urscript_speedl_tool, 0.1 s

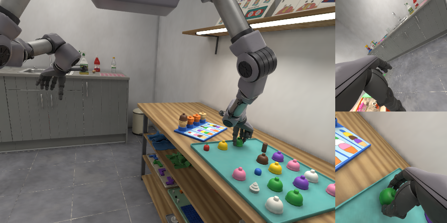R 397 402 966, 0 100 1, 76 0 65, 41, tips 15 15 124, 23 72 126, 5 72 125, -11 41 61, -27 38 55. L -499 203 912, -23 97 5, 75 21 -63, 96, tips 15 12 123, 26 -105 124, 5 -106 125, -16 -106 122, -40 -102 103. Base. Camera 1211, 2 27 96, 100 -8 0

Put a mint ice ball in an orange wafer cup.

speedl(in_tool([0.150, -0.017, -0.115, -0.01, 0.01, 0.26]), a=5) # right
rq_move(183) # right
set_thumb([0.000, 0.000, 0.000]) # right
set_index([0.000, 0.000, 0.000]) # right
set_middle([0.000, 0.000, 0.000]) # right
set_ring([0.000, 0.000, 0.000]) # right
set_little([0.000, 0.000, 0.000]) # right
speedl(in_tool([0.000, 0.000, 0.000, 0.00, 0.00, 0.00]), a=5) # left
rq_move(0) # left
set_thumb([0.000, 0.000, 0.000]) # left
set_index([0.000, 0.000, 0.000]) # left
set_middle([0.000, 0.000, 0.000]) # left
set_ring([0.000, 0.000, 0.000]) # left
set_little([0.000, 0.000, 0.000]) # left
set_base([0.000, 0.000, 0.00])
